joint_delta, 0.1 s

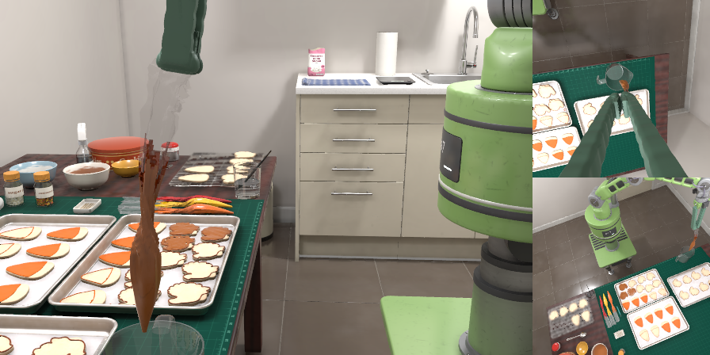R joints -46 49 46 -1 73 46, 618 570 474, 15 14 -98, -1 99 14, 0. Torso joints 102. Camera 487 1159 517, 7 -96 -28, -100 -7 -1

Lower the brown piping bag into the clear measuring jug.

R500499502500498500501
